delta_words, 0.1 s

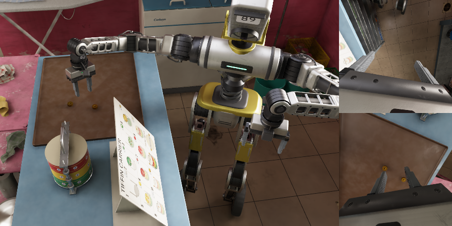R -339 1033 1098, -1 99 -14, -75 -10 -65, 49. L 338 924 732, 0 100 0, 97 0 -26, 110. Base. Camera 1189, 2 73 69, 100 -3 0

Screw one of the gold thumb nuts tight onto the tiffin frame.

R right 12 down 47 away 23 tipaway 4 ccw 4 L right 0
